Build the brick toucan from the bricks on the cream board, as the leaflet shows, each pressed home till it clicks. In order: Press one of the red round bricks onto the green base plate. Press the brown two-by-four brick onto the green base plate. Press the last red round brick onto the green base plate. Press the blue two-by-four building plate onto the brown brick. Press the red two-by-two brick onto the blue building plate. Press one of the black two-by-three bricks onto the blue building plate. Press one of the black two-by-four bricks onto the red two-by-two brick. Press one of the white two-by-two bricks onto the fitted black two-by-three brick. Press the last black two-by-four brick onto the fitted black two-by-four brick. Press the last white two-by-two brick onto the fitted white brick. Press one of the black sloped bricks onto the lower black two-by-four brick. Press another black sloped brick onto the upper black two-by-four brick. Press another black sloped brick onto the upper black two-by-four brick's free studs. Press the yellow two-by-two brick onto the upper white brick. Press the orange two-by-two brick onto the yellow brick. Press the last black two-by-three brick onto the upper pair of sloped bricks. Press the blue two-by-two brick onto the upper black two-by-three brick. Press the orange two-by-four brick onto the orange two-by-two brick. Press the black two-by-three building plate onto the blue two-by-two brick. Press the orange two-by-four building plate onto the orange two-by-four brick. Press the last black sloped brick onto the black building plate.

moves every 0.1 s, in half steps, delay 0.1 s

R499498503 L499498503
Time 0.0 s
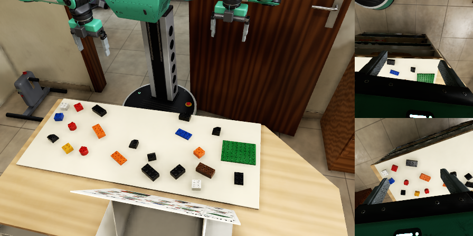C547 R412645475499600500594501465110e342602534 L542643487500600501593500464110e595627553

B501502501
B504508504
B509516508
B514524512
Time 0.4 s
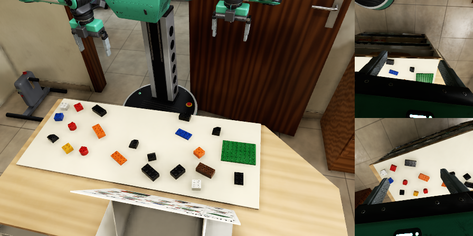C547 R415644472499600500594501466110e346602529 L546642486500600501594500465110e599627552

B518532516
L502500499 B521539519
B524544522
B526549524
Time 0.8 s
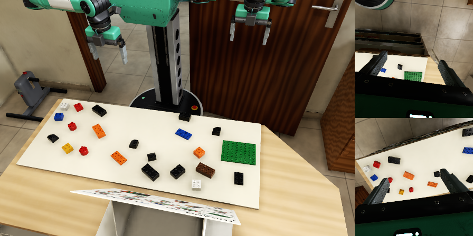C547 R437645455499600500596501471110e363602510 L566643477500600501596500471110e614627546

B528554526
B530557528
B532559530
R497498504 B532560530
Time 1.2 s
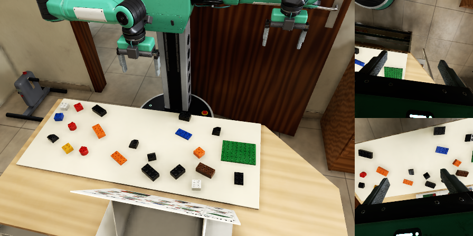C547 R470645434499600500598501480110e392602482 L597643467500600501598500479110e639627540

B532560530
B532559529
B530557528
B528553526
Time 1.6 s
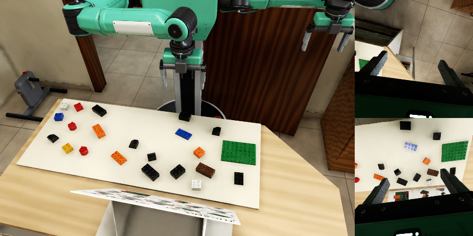C547 R506645415499600500599501488110e424602456 L630643459500600501599500488110e665627536

B526549524
B524543522
B520537519
B517530515
